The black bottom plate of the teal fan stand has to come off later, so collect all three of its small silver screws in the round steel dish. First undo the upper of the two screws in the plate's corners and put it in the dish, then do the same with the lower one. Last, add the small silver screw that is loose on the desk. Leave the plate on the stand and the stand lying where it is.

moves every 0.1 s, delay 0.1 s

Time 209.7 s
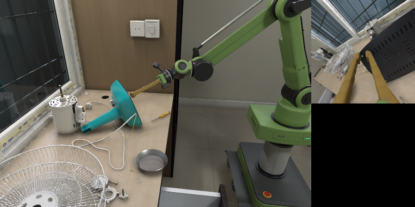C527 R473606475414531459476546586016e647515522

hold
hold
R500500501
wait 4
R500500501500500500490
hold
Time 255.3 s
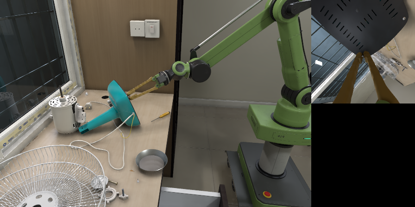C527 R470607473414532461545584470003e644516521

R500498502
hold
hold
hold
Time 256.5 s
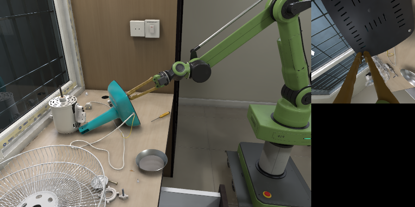C527 R470607473414532461538592489003e644516521

R500499502537487517500
R500499502537487517500
R500499501534488516500
R500499502522492510500
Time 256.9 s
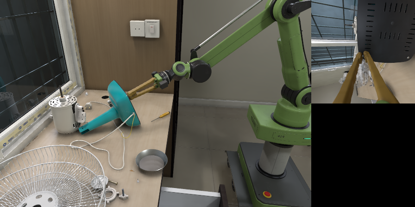C527 R470607473413531461513590542003e644516521

R500499502509497504500
hold
hold
hold
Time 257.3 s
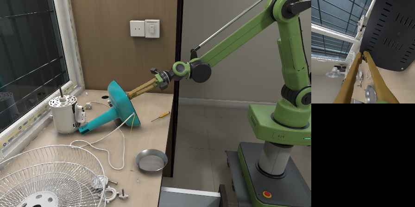C527 R470607473413531461502580559003e644516521

R501498502
R502498502
hold
R502498503
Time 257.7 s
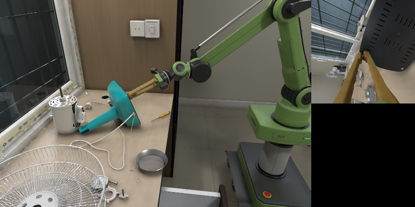C527 R470607473413531461502580559003e644516521

hold
hold
hold
hold
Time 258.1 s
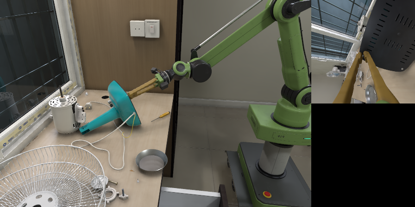C527 R470607474414531461502581559003e645516522

hold
hold
hold
R500499501498501499500
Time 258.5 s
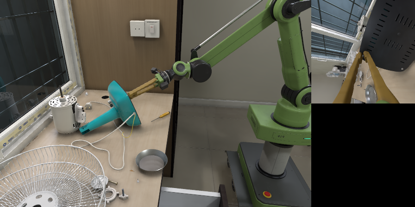C527 R470607474414531461502581559003e645516522

R500499501495502498500
R500499500495502498500
R500498500497501499510
R500498500498501499505
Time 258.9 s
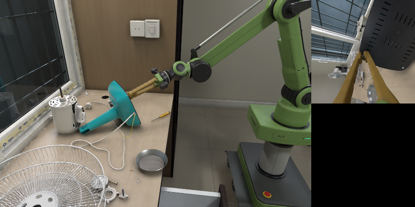C527 R470607474413531461504583556003e645516522

hold
hold
hold
hold
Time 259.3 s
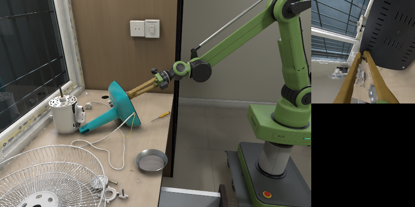C527 R470606473413531461505584555006e645516521

hold
hold
hold
hold
hold
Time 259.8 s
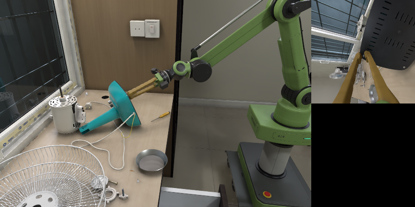C527 R470606473413531461505584555009e645516521

hold
hold
hold
R500502503497501498506
R500503504493503497500
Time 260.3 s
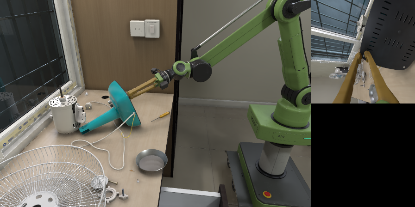C527 R470606473413531461505584555010e645516521

R500503504487505494500
R499504504482507491500
R499503504480507490500
R499503504480507490500
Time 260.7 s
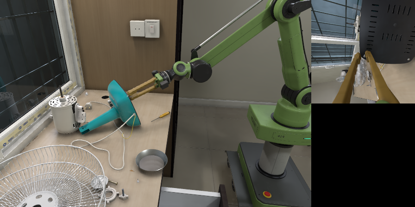C527 R471607473413531461515591539015e645516521

R500502503479508491500
R500501502480507491500
R500500502488504494500
hold
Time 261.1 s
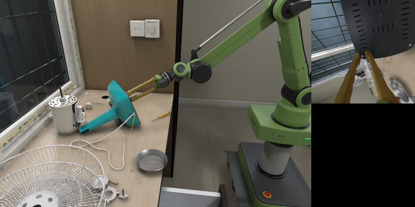C527 R471608474413531461530595508015e644516522

hold
hold
R500500501
hold
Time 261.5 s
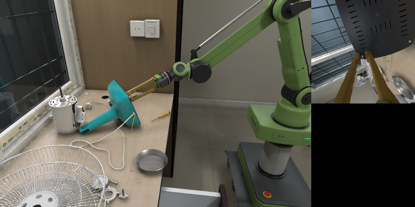C527 R470608474414532461532594505015e644516522

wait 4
R499500502
hold
hold
hold
R501499501483506492500
R502498501466513485500
R502497501459515481500
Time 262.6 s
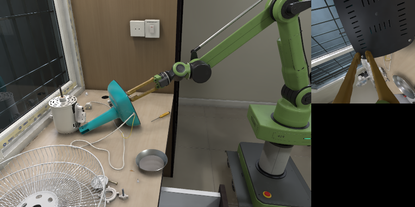C527 R470608474414532461536593495015e644516522

R502498501458515481500
R501498502458515481500
R501499501458515481500
R500499501458515481500
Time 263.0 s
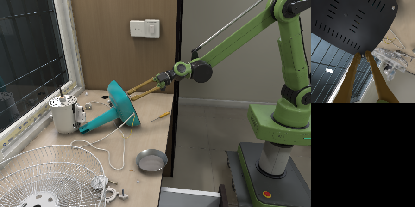C527 R471607474413531461550559437015e645516522

R500500501458515481500
R500500502458515481500
R500500502458515481500
R500499502458514481500
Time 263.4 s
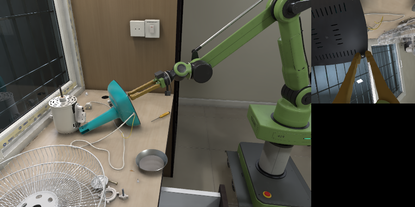C527 R471607474413531461540496408015e645516522

R500499501458514481500
R500499502458515481500
R500500501459515481500
R500500502458515480500
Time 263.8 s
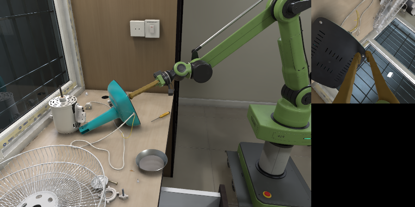C527 R471607474413531461511435424015e645516522

R500500502458515481500
R500499502458515481500
R500499501458514481500
R500499501458514481500
